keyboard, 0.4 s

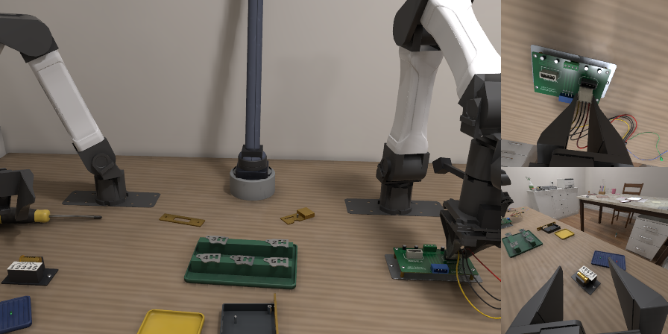R -396 363 728, 62 25 -74, -72 -18 -67, 75. L 331 436 686, -5 100 -6, 100 4 -6, 23. Camera 484, 0 39 92, 100 0 0

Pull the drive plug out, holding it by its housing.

L> r1 w1 x1
